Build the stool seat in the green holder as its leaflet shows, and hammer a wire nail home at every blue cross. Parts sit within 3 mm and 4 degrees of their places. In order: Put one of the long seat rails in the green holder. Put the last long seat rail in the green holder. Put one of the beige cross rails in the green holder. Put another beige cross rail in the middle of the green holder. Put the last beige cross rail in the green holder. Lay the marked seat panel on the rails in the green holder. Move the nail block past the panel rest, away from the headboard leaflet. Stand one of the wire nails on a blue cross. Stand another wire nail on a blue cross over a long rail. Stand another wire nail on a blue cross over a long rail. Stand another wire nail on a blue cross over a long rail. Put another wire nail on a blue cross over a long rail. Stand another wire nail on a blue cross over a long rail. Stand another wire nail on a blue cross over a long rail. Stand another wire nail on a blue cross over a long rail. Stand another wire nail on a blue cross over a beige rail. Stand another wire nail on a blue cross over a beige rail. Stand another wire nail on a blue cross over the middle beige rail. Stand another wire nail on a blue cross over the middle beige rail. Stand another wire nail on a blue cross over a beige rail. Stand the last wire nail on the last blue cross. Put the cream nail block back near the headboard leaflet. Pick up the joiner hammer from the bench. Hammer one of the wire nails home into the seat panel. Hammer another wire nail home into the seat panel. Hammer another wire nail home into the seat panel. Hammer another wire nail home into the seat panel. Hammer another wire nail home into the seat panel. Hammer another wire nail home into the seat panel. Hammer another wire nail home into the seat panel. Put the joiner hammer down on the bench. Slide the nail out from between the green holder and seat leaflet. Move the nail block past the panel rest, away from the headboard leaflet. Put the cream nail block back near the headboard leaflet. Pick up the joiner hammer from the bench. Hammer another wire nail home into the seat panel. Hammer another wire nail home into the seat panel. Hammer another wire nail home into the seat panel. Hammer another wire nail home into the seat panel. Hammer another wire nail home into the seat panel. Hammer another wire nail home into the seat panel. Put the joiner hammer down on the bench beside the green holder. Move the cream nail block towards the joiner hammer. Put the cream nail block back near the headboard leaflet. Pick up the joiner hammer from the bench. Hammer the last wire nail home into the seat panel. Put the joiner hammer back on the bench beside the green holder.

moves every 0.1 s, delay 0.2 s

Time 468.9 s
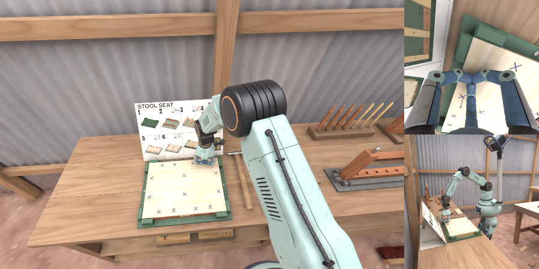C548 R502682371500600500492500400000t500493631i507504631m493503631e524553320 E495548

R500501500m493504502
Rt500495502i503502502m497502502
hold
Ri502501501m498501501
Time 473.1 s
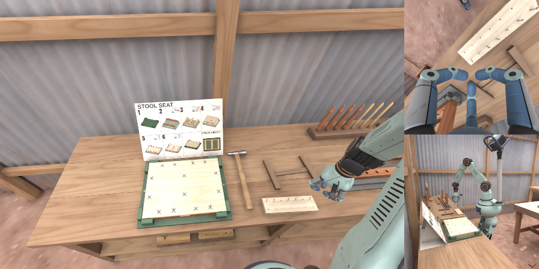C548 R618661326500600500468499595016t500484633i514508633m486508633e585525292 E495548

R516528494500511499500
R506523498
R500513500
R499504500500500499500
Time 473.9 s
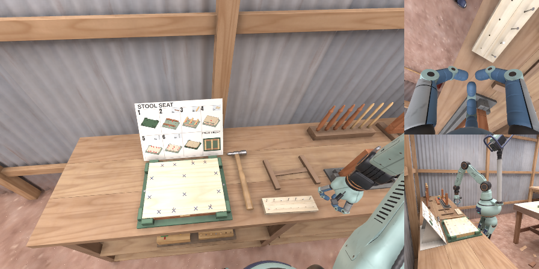C548 R629673322500600500493500600016t500484633i514508633m486508633e597534295 E495548

B500507500
B500512500
B500517500
B501521500
B501525500
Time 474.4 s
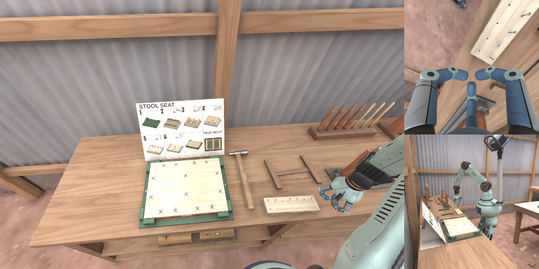C548 R629673322500600500493500600016t500484633i514508633m486508633e596534295 E495548

B501529500
R500500500 B500532500
B500534500
B501535500
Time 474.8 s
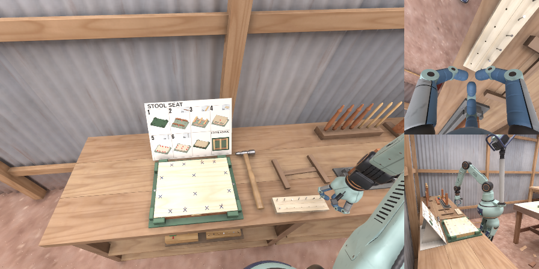C548 R629673322500600500493500600016t500484633i514508633m486508633e597534295 E495548

B501536500
B501537500
B501537500
B501535500
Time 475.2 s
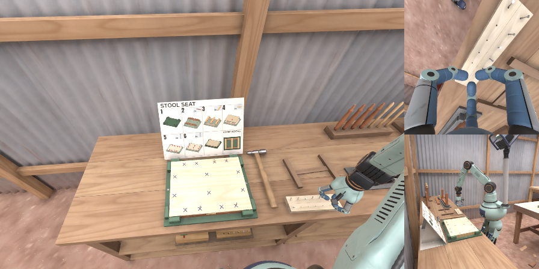C548 R629673322500600500493500600016t500484633i514508633m486508633e597534295 E495548

B500533500
B500531500
B500528500
B501524500
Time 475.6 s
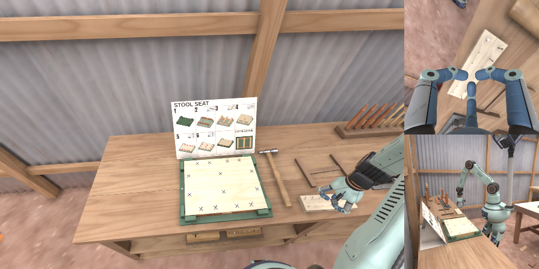C548 R629673322500600500493500600016t500484633i514508633m486508633e598534295 E495548

B501521500
B500516500
B500511500
B500506500
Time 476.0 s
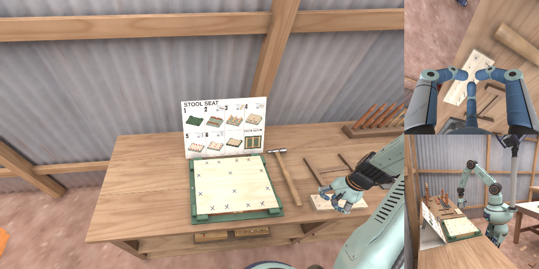C548 R629673322500600500493500600016t500484633i514508633m486508633e597534295 E495548

hold
hold
hold
hold
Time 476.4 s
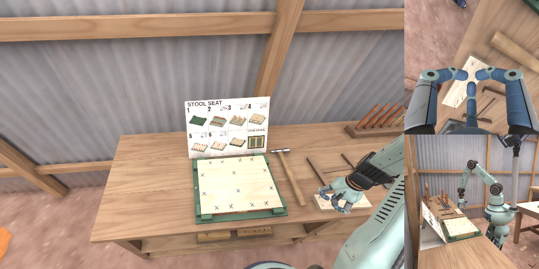C548 R629673322500600500493500600016t500484633i514508633m486508633e598534295 E495548

hold
R498505499
R497511499
R497513500
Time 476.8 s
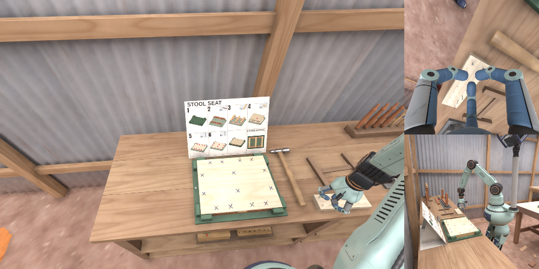C548 R629673322500600500493500600016t500484633i514508633m486508633e597534295 E495548

R499512500
R500508500
hold
hold
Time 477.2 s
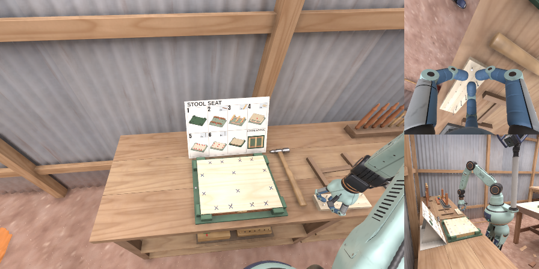C548 R628678322500600500493500600016t500484633i514508633m486508633e599537297 E495548

hold
hold
R500506500
R500511501
R500513502
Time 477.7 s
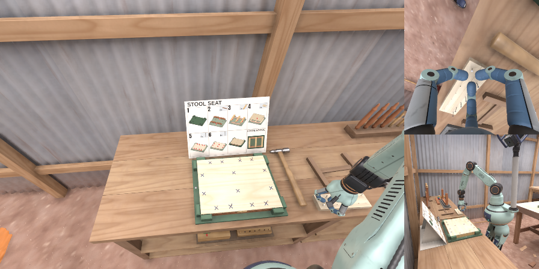C548 R628679322500600500493500600016t500484633i514508633m486508633e599538297 E495548

R500512501
R500511500
R500509500
R500506500
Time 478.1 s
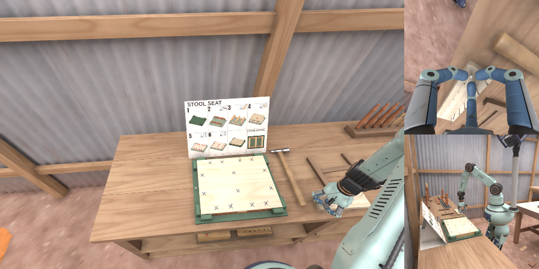C548 R628685322500600500493500600016t500484633i514508633m486508633e601542300 E495548

hold
hold
Rt500505500i495497500m505497500
hold
Rt500505500i495497500
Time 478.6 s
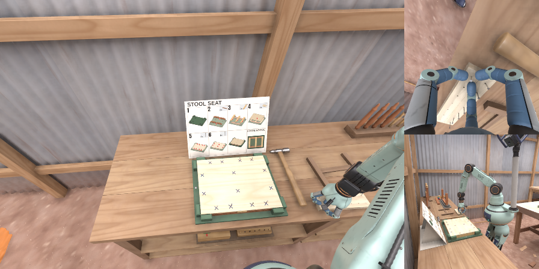C548 R628687322500600500493500600016t500484633i514508633m486508633e602544301 E495548

Rt500505500i495497500m505497500
Rt500505500i495497500m505497500
Rt500505500i495497500m505497500
Rt500503498i495497496m505497496
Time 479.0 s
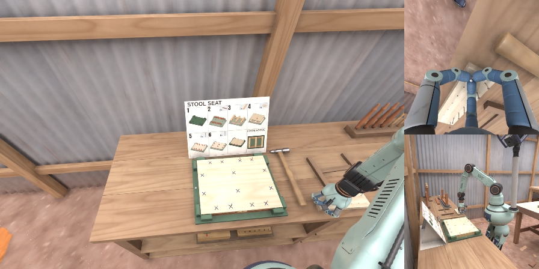C548 R628687322500600500493500600004t500490633i509505633m491505633e602544301 E495548

Rt500509491i486492486m514492486
Rt500516485i478488475m522488476
Rt500517484i476488474m523487474
Rm523488475
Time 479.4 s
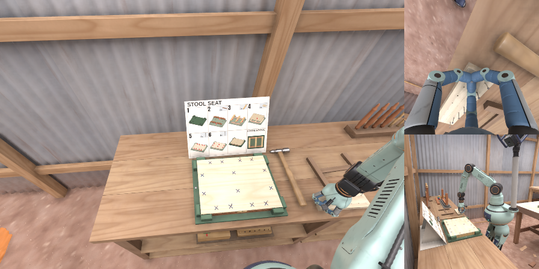C548 R628687322500600500493500600000t500494632i506502633m493503633e602544301 E495548

hold
hold
R500492500i477488475
R500484500
R500476500
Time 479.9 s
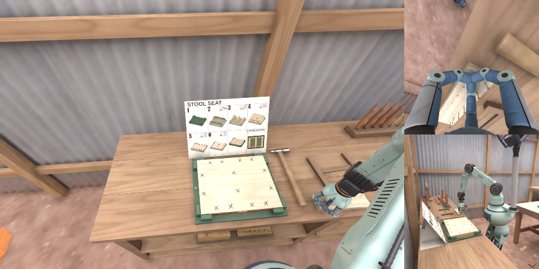C548 R628687322500600500493500600000t500494632i506502632m494503632e602544301 E495548

R500469500
R498458501500499500500
R494452503500495500500
R481465509500484500500
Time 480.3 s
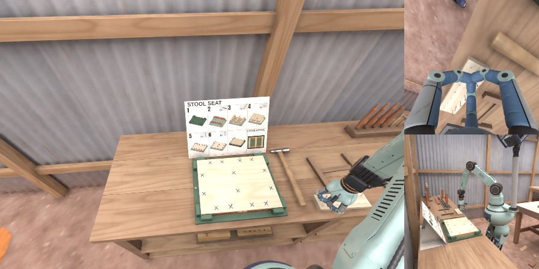C548 R628677322500600500493500600000t500494632i506502632m494503632e598536296 E495548

R467484516499474501500
R461495520499468501500
R460499520500467500500i477488474m523488476
R460500519500468500500
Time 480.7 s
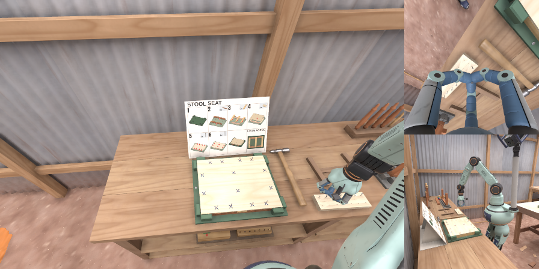C548 R622662325501600500477500597000t500494632i506502632m494503632e588526292 E495548

R460500520500468501500
R460501520500468501500
R461501519500468501500
R460500519500467501500
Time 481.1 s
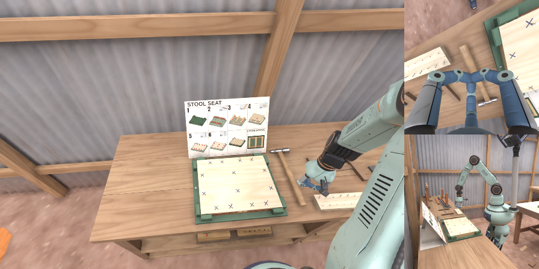C548 R602662334501600500429501570000t500494632i506502632m494503632e578525296 E495548

R460500520500467501500
R460500520500468501500
R461500519501468501500m523489476
R461500519501468501500
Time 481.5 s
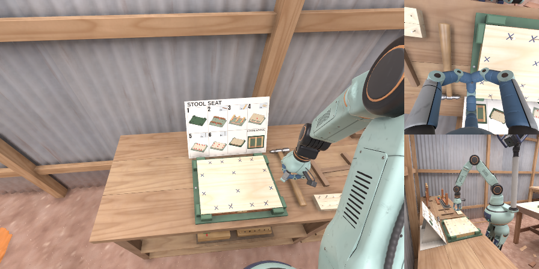C548 R587662342500600500406501533000t500494632i506502632m494503632e568525300 E495548

R460500519500468500500
R460500520500468500500
R461500520500468501500
R460500520500467501500i477488473m523489477
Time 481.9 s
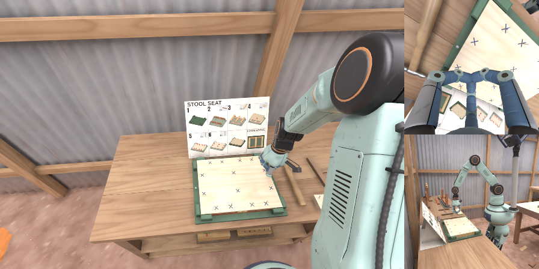C548 R567662351501600500402501478000t500494632i506502632m494503632e559527304 E495548

R460500520501468501500
R460500519501468501500
R460500520500467501500
R461500520500468500500
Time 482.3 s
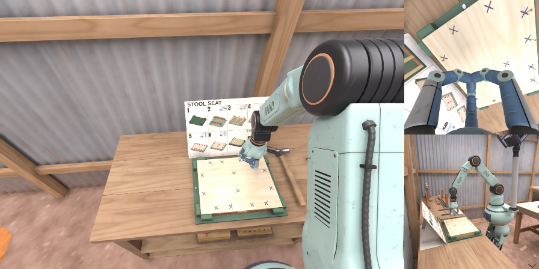C548 R549662360500600500425500434000t500494632i506502632m494503632e550530307 E495548

R462501519500469500500
R464506518500471501500
R469514515500475501500
R482523509501485501500
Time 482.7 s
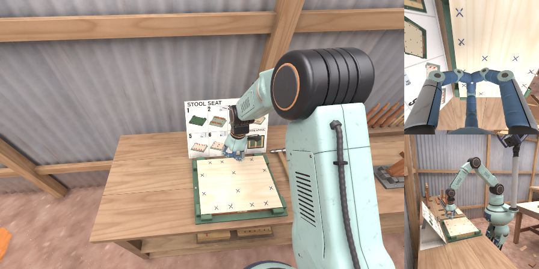C548 R532662368501600500465500406000t500494632i506502632m494503632e542534311 E495548

R495529503
R500527500
R501520500
R500511500
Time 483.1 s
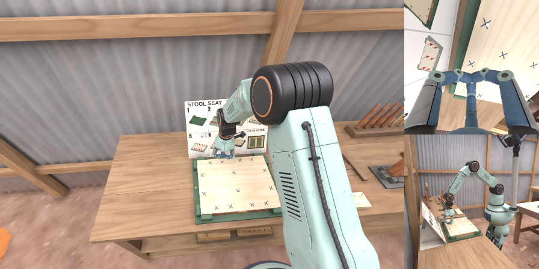C548 R523671372500600500489500401000t500494632i506502632m494503632e537543317 E495548

R500504500500500500500
hold
Ri476487472m523490478
hold
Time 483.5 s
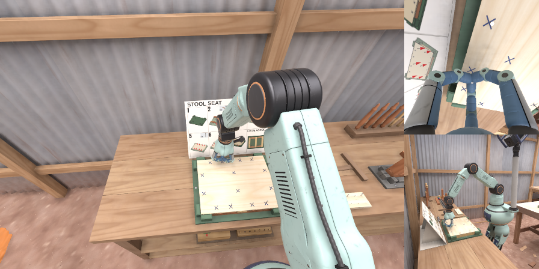C548 R523677372500600500488500401000t500494632i506502632m494503632e536546319 E495548

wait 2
R500504499
R501508498
R501508499
R500506500
R500506500
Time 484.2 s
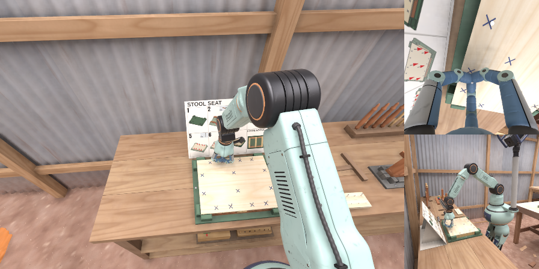C548 R523678372500600500489500401000t500494632i506502632m494503632e536547320 E495548

R500507500
R500510500m522490479
R500511500
R500510500i477488476m523487476
